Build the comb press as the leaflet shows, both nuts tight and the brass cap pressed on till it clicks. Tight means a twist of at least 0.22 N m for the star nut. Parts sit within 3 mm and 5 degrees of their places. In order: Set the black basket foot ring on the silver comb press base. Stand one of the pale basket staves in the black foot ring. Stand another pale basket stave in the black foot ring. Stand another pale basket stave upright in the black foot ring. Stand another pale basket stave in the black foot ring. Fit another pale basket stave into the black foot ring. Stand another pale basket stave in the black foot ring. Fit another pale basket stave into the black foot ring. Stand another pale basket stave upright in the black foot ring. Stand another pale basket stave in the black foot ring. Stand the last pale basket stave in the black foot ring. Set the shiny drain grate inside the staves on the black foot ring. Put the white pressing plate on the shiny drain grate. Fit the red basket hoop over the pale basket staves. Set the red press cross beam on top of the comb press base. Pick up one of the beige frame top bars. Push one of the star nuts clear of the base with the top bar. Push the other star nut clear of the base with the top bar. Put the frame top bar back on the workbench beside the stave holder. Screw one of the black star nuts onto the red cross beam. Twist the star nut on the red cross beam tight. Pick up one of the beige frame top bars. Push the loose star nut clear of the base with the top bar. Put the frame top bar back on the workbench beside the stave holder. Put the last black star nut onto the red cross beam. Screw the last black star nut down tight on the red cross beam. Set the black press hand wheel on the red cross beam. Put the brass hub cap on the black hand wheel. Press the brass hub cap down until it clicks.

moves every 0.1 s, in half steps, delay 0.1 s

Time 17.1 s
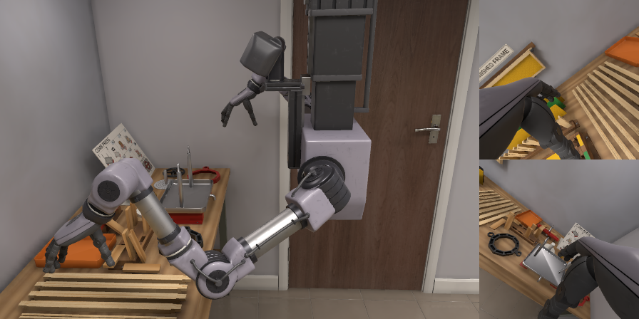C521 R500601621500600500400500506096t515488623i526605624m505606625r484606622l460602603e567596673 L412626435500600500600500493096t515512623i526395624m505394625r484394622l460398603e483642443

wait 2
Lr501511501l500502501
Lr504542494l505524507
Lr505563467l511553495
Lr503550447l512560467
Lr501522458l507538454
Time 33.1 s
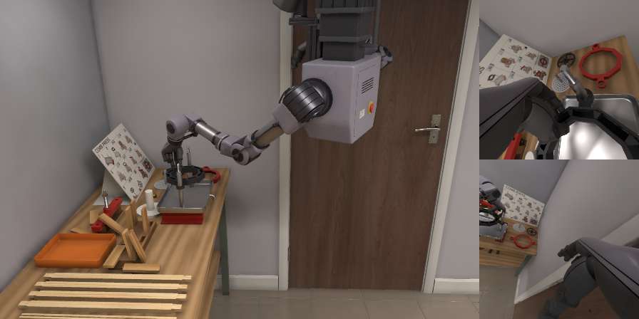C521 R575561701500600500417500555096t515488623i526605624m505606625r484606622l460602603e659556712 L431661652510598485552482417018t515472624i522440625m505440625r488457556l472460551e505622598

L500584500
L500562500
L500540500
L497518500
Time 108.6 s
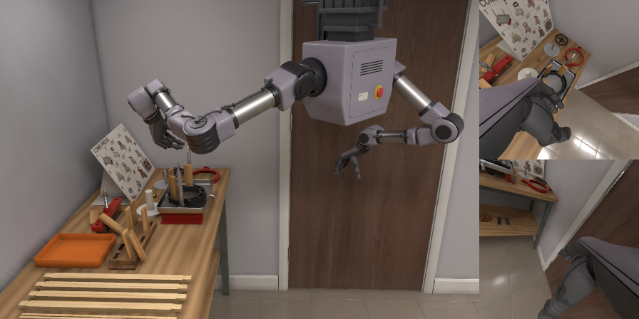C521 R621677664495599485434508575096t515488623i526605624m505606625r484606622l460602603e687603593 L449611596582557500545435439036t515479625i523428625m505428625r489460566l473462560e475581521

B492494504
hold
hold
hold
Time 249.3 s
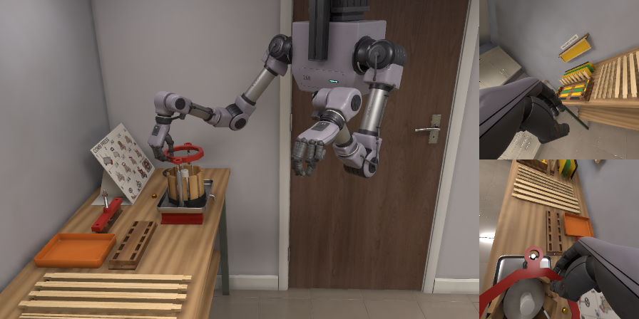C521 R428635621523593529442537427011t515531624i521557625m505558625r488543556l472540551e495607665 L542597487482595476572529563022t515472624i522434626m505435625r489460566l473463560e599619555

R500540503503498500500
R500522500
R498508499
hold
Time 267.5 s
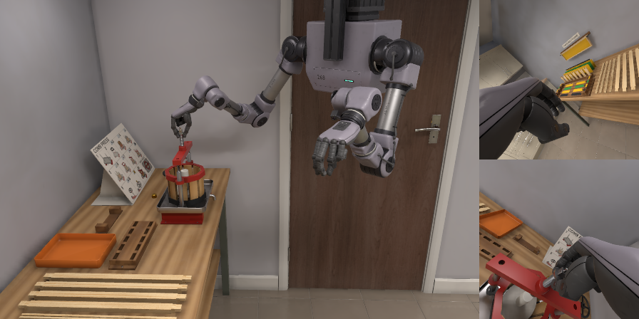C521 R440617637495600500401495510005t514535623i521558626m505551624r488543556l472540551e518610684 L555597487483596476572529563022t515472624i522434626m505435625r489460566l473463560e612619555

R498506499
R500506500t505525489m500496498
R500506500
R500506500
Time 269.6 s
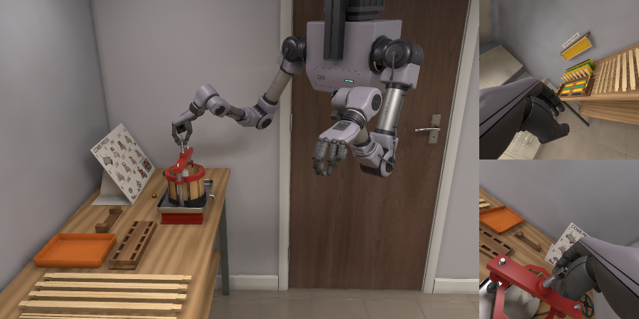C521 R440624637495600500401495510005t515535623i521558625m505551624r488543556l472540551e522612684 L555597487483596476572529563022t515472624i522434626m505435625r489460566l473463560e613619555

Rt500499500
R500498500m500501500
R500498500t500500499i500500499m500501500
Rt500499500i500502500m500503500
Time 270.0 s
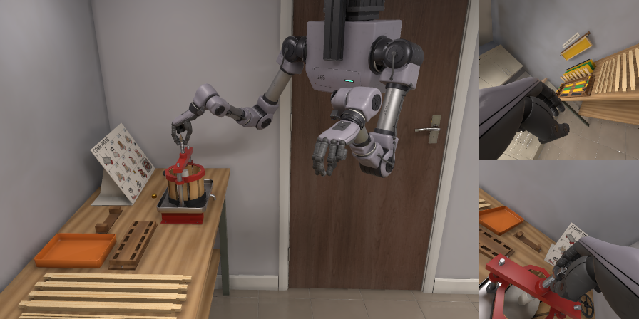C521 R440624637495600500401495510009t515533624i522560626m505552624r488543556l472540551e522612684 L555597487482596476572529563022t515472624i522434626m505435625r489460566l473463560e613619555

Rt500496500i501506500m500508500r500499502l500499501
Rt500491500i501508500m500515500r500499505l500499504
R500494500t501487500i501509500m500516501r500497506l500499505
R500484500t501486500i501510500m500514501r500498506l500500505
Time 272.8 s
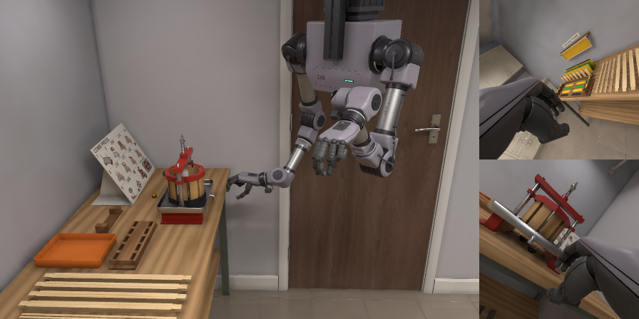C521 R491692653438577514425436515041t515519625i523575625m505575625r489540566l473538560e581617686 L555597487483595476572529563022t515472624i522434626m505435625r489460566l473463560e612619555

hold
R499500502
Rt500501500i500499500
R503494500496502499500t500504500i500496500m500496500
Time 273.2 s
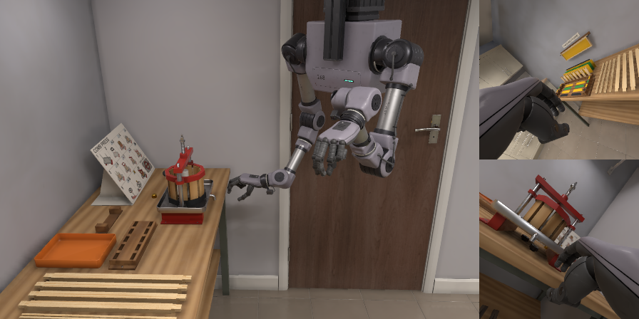C521 R492693653437577513425436516041t515519625i523575625m505575625r489540566l473538560e581617686 L555597487482596476572529563022t515472624i522434626m505435625r489460566l473463560e613619555

R506486499490508500500t500505500i500498500m500498500
R513476500480516500500t500501500m500500501
R518464499469522501500t500502500i500497500m500498500
R524458498462526501500t500507498i500496499m500496499r500500499l500500499
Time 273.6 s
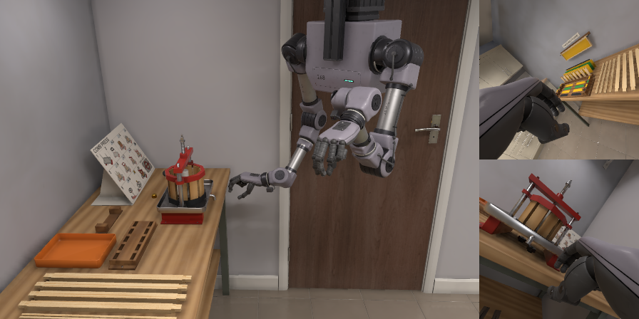C521 R493691653438578510426438524035t515522625i523573625m505573625r489540566l473538560e584617686 L555597487482595476572529563022t515472624i522434626m505435625r489460566l473463560e613619555

R524456498458528499500t500501500i500499500m500499500r500500499l500499500
R522456497460526500500t500502500i500499500m500499500r500501500
R521456498460526500500t500497501i500501501m500501501r500500501
R517466500468522499500t500499500m500499500
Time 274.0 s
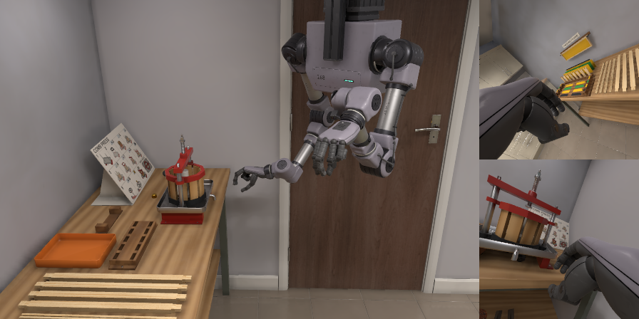C521 R498681652439579499433450555031t515525624i523570625m505571625r489540565l473537560e594613685 L555597487482595476572529563022t515472624i522434626m505435625r489460566l473463560e613619555

R511478498478516499500l500501500
R506488499489508502500i500499500
R503494500496504502500
hold
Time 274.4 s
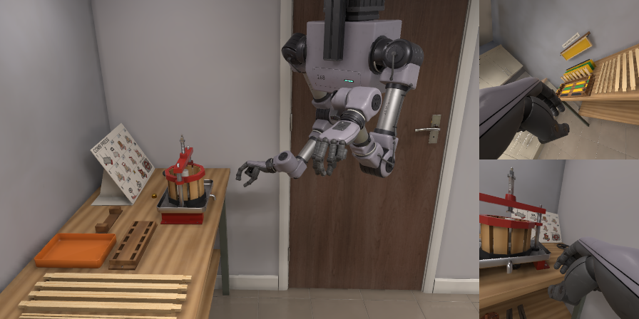C521 R501676652439579492441461570031t515524624i523570626m505570625r489540566l473538560e599611683 L555597487482595476572529563022t515472624i522434626m505435625r489460566l473463560e613619555

hold
hold
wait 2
R500502500
R503502500
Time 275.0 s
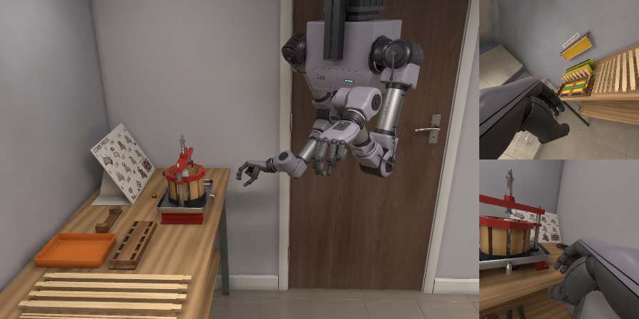C521 R501676652438578492441461571031t515524624i522570626m505570625r489540566l473538560e599611683 L555597487482595476572529563022t515472624i522434626m505435625r489460566l473463560e613619555

hold
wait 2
B501500500
B505502500
B513505500
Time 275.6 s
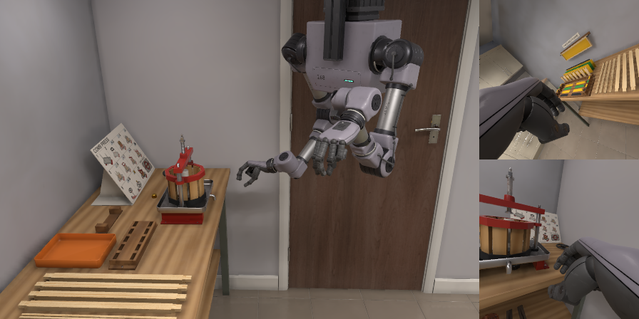C521 R501676652438578492441461571031t515524624i522570626m505570625r489540566l473538560e599611683 L555597487482596476572529563022t515472624i522434626m505435625r489460566l473463560e612619555

B521508500
B529511500
B537514500
B544517500
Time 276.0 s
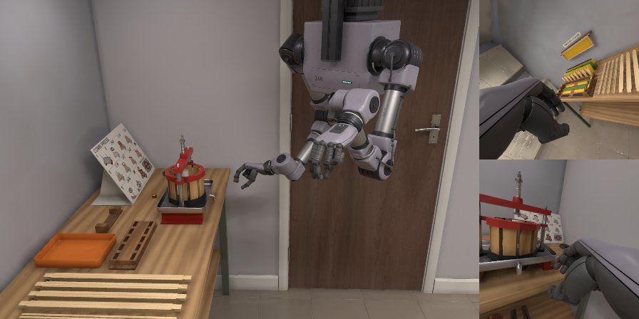C521 R498676646438578492441461571031t515524624i522570626m505570625r489540566l473538560e595611676 L552597482482595476572529563022t515472624i522434626m505435625r489460566l473463560e608619548

B551520500
R498500499 B555522499
B560523499
B564524500
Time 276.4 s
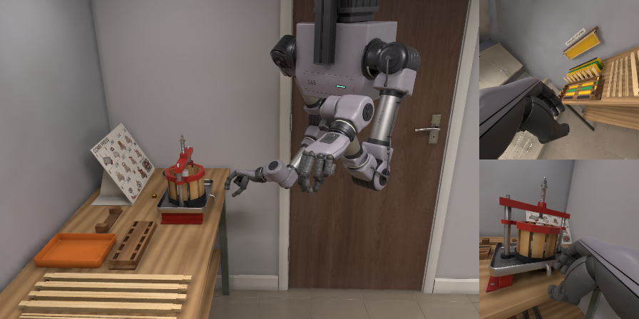C521 R488676628438578492441461571031t515524624i522570626m505570625r489540566l473538560e585611656 L542597463482595476572529563022t515472624i522434626m505435625r489460566l473463560e598619528

B566525500
B567526500
R502500501 B568526499
B567526500
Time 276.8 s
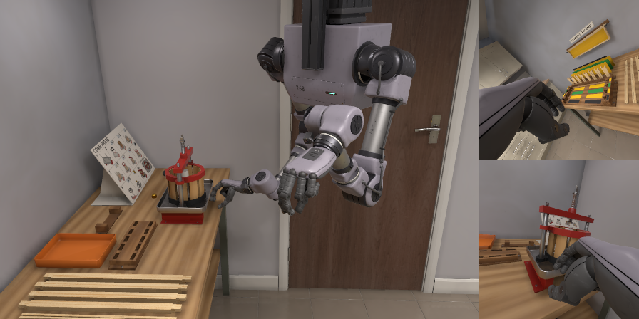C521 R475676602438578493441461571031t515524624i522570626m505570625r489540566l473538560e571611630 L529597438482595476573529562022t515472624i522434626m505435625r489460566l473463560e584619502

B564525500
B563525500
B560523499
B556521499
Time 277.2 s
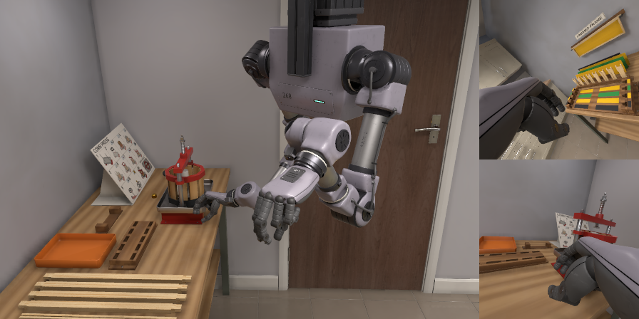C521 R461676576439579493441461571031t515524624i522570626m505570625r489540566l473538560e558611604 L515597411482596476573529562022t515472624i522434626m505435625r489460566l473463560e571619476

B550519500
B543517500
B536514500
B527511500
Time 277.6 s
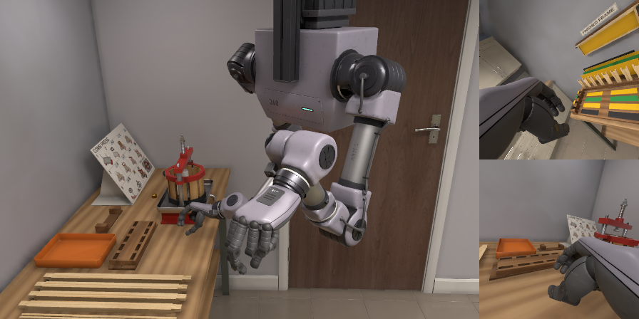C521 R448676552438578493442461571031t515524624i522570626m505570625r489540566l473538560e547611583 L502597388482595476573529562022t515472624i522434626m505435625r489460566l473463560e560619455

B520508500
B512504500
hold
hold
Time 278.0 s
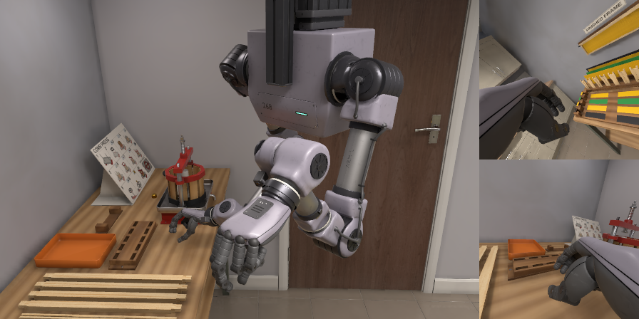C521 R444676543438578493442461571031t515524624i522570626m505570625r489540566l473538560e542611575 L497597379482595476573529562022t515472624i522434626m505435625r489460566l473463560e555619446

hold
hold
hold
R487506498498506496500
R470512493494514491500
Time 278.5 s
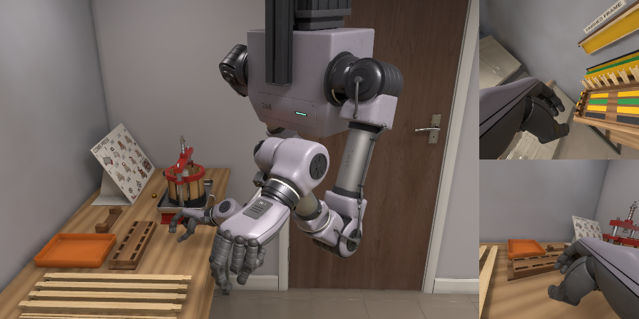C521 R444676544438578493442461571031t515524624i522570626m505570625r489540566l473538560e542611575 L497597379482595476573529562022t515472624i522434626m505435625r489460566l473463560e555619447

R448518483490526483500
R439524474486534475500
R437528457485538471500
R447526447487540468500
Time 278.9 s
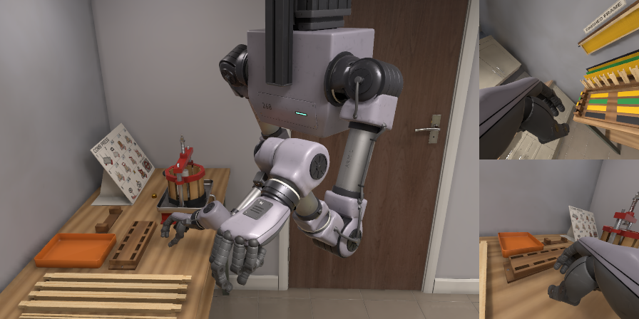C521 R435680541447585496451472582031t515524624i522570626m505570625r489540566l473538560e533617566 L497597379482595476573529562022t515472624i522434626m505435625r489460566l473463560e555619447

R457522437488542466500
R463516429490542467500
R469512429493542467500
R471510433494540465500
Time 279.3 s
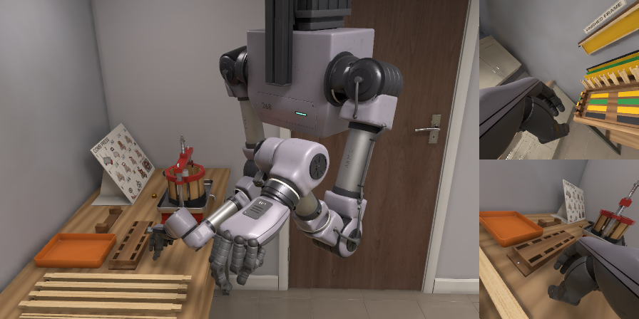C521 R426685529467594501473490596031t515524624i522570626m505570625r489540566l473538560e514623548 L497597379482595476573529562022t515472624i522434626m505435625r489460566l473463560e555619447

R469508439494538465500
R471508445494534465500
R479506462495526474500
R487504478496516482500
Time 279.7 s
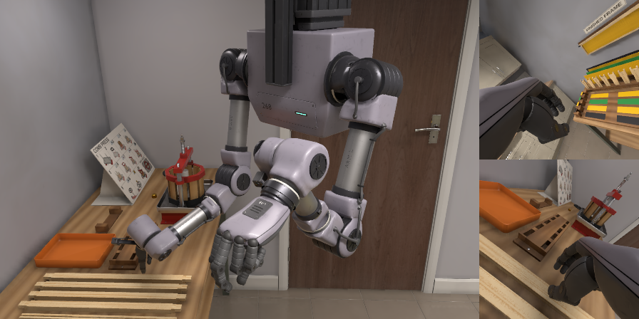C521 R420688516491600502499498600031t515524624i522570626m505570625r489540566l473538560e492621531 L497597379482595476573529562022t515472624i522434626m505435625r489460566l473463560e555619447

R496504492497508490500
hold
R500500500
hold
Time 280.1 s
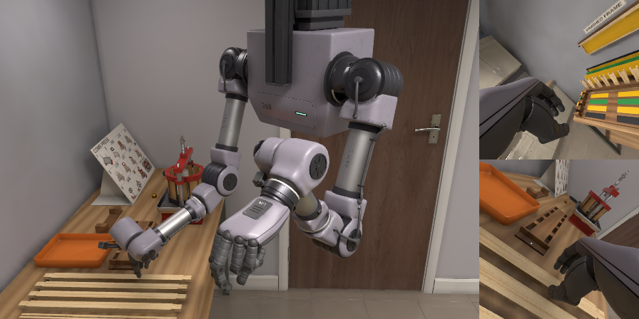C521 R419688513500600500507500600031t515524624i522570626m505570625r489540566l473538560e484619528 L497597379482595476573529562022t515472624i522434626m505435625r489460566l473463560e555619447

hold
R500508500
R500516500
R498524499
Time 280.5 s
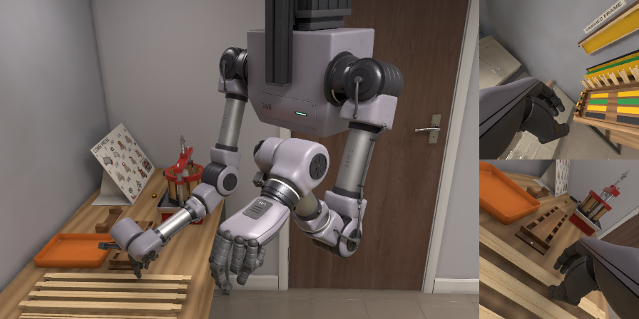C521 R419689512499600500506500600031t515524624i522570626m505570625r489540566l473538560e484619527 L497597379482595476573529562022t515472624i522434626m505435625r489460566l473463560e555619447

R498530499
R500526497
R501520498498500499500
R500510500
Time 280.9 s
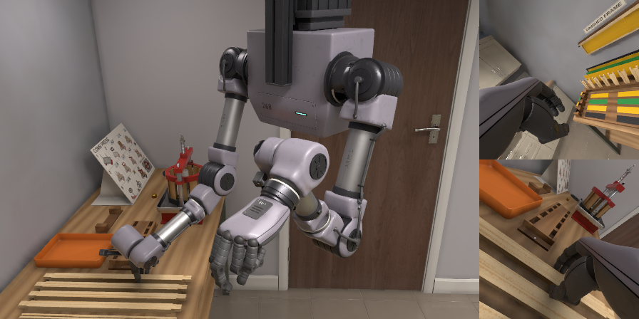C521 R419695512500600500506500600031t515524624i522570626m505570625r489540566l473538560e482618526 L497597379482595476573529562022t515472624i522434626m505435625r489460566l473463560e555619447

R500504500
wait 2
Rt500501500i500497499m500498500
Rt500504500i499493499m500495500
Ri499494500m500495500
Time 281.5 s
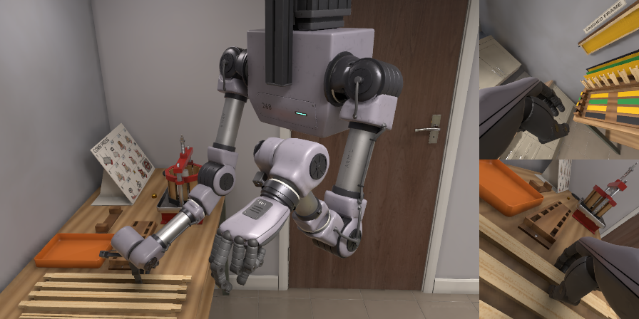C521 R419696512500600499506501600031t515524624i522570626m505570625r489540566l473538560e482617526 L497597379482595476573529562022t515472624i522434626m505435625r489460566l473463560e555619447

Rt500504500m500495500
Rt500499500i500501500m500495500
Rt500499500i500499500m500499500
Rt501512497i499493498m500495498r500500499l500500499
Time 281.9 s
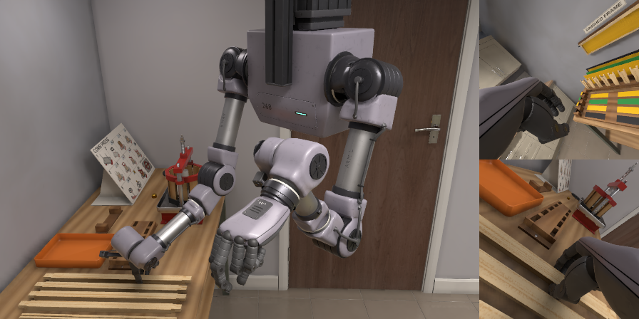C521 R419696512500600499506501600023t515526624i522565626m505564626r489540566l473538560e482617526 L497597379482595476573529562022t515472624i522434626m505435625r489460566l473463560e555619447

Rt502525492i499487496m500491495r500500497l500500497
R500498500t503532488i499484494m500487493
R500490500t503530489m500487494r500500497l500500498
R500480500m500486494r500500497l500500498
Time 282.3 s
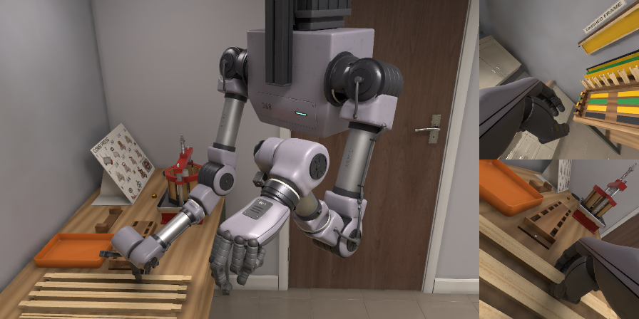C521 R419695512500600499506501600019t515529624i522563625m505563625r489540564l473538557e482617526 L497597379482595476573529562022t515472624i522434626m505435625r489460566l473463560e555619447

R498462499r500500497l500500498
R500446500r500500497l500500498
R500430500
R500424500502498501500r500501497l500501498
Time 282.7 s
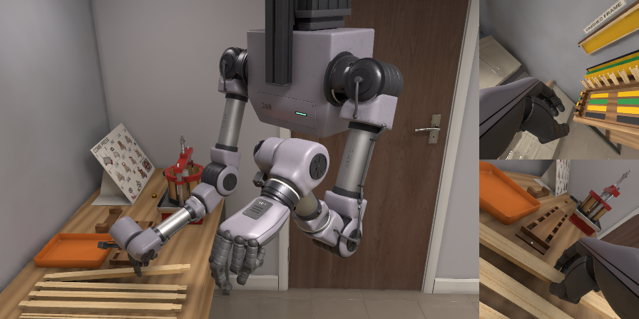C521 R419688512500600499506501600019t514529624i522563625m505563625r489540560l473538555e484619527 L497597379482596476573529562022t515472624i522434626m505435625r489460566l473463560e555619447

R500436500
R500456500499500502500
R500476500t504530488m500487494r500501498l500501498
hold
